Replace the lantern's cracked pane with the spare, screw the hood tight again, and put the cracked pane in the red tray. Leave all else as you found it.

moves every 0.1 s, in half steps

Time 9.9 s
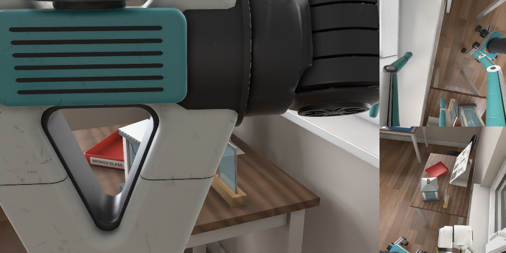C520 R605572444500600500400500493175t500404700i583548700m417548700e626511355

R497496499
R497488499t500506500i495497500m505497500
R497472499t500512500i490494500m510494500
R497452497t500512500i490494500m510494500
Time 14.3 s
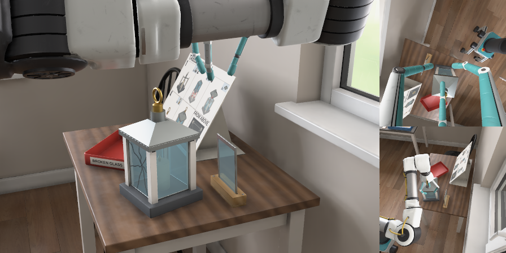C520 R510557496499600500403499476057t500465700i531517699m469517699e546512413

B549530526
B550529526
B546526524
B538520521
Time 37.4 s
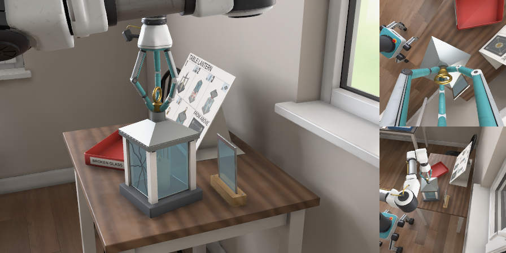C520 R479586524500600500586500551019t500485698i514509698m485506699e520508442

R498496501500354500500t500516494i480485491m527491489
R498494501500354500500i481485491m527492489
R498494501500352500500
R496494501501352502500e501504497
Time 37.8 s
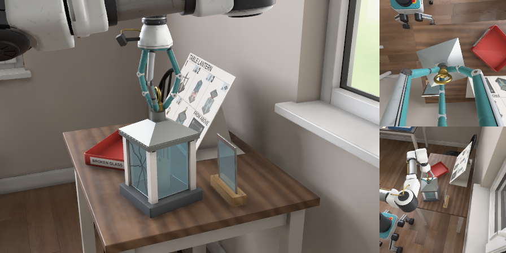C520 R480586524500600499510501600018t500485698i514508698m485506699e520508442

R496494499501352502500m526493490
R496494499501354502500
R496494499502354499500
R496494499502354499500
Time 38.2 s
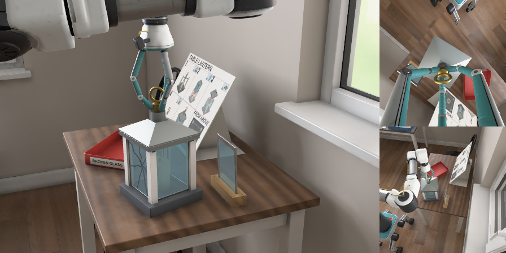C520 R480586524500600500433500574018t500484698i514508698m486506699e520508442

R496494499500352500500
R496494499500352500500
R496494499500352500500e500504500
R495494497500354500500i479486491m525493491
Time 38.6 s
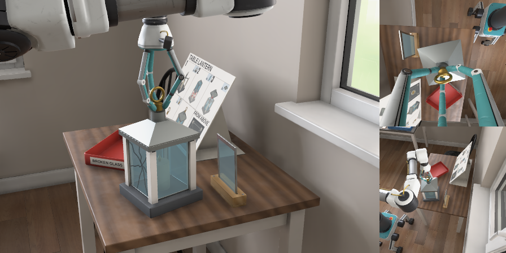C520 R480586524500600500400500500018t500485698i515507698m487507699e520508442

R495494497500354500500
R495494497500354500500
R496494495500352500500
R496494495500352500500t500513496i480489492m520494493
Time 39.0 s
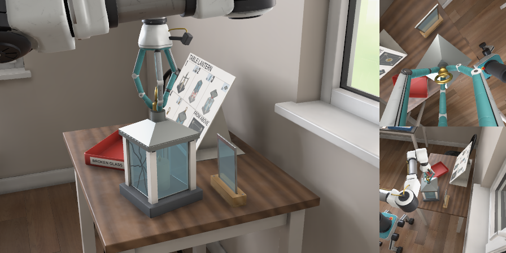C520 R479586525500600500433500426019t500485698i516507699m488508699e520508442

R497494497500352500500t500510497i483491493m516496494e501502497
R499496496500354500500t500512496i481490492m519494493
R499496496500362500500t500511497i483491493m516495494
R499494496500400500500t500510497
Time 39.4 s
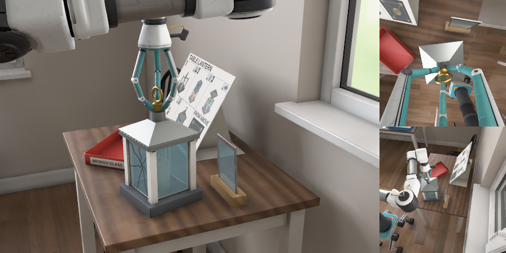C520 R479586524500600500499500400019t500485698i516508699m487508699e520509442

R499494496500444500500m517495494
hold
R499496498
hold
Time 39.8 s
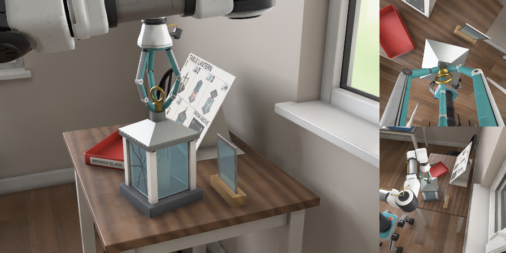C520 R479586524500600499533499405019t500485698i516508699m487508699e520509442

hold
Rt500505499i491495497m509497497
R499496498502504499500t500499500i500499500m501500500
R499496496502512499500i501500500m499500500
R499496496500524500500t500498500i501501500m499501500
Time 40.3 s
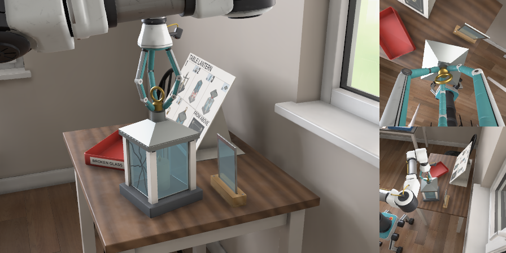C520 R479586524500600500529500404023t500483698i517509699m485509700e520508442

R499496496500554500500t500498500i502501500m499501500
R499496498500588500500t500498500i502501500m498501500e502508499
R497498499500616500500t500497500i502501500m498501500
R497498499500634500500t500497500m496502500
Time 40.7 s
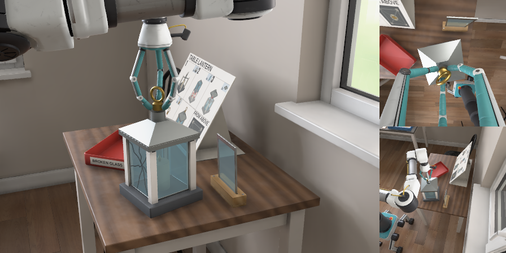C520 R479586524500600500490500401028t500480698i519510699m483510700e520509442

R497498497500642500500t500497501i501501501
R499498496500646500500t500498501
R499496496500646500500t500498501i501501500m499501500
R499496496500646500500t500499500
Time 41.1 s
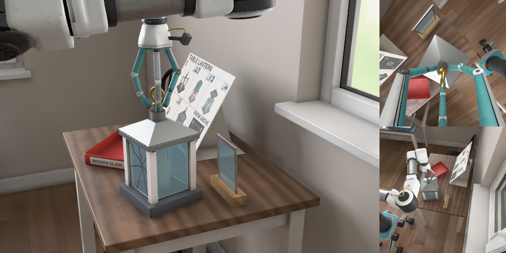C520 R479586524500600500415500448034t500477700i520511700m480512700e520509442

R497496499500646500500
R497496499500646500500i500501500
R497498497500646500500
R499498496500646500500e500504500
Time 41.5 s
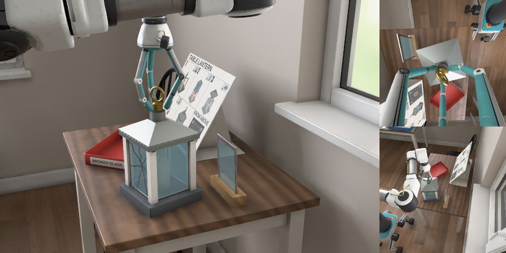C520 R479586524500600500402500518034t500476699i520512699m480512700e520508442

R499498496500646500500
R497496499500646500500
R497496499500646500500
R497496499500648500500
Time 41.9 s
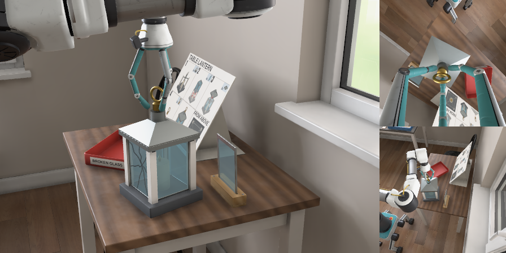C520 R479586524500600500447500585034t500476699i520512699m480512700e520508442

R499498496500648500500
R499498496500646500500
R499496496500646500500
R497496499500646500500
